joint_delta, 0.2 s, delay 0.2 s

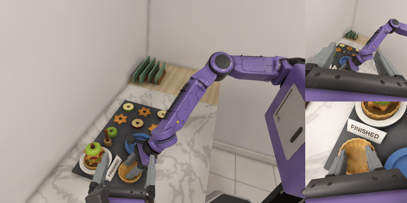R joints 94 -7 56 67 59 42 54, 600 143 40, 52 31 -79, 51 -86 0, 46. L joints 144 62 15 89 53 -84 96, 538 284 331, 21 -98 -7, -98 -21 6, 94. Torso joints 742. Camera 438 504 709, 18 -75 -64, -96 -27 5

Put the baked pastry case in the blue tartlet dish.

R514506505514506508496510 L501500500501500500500500
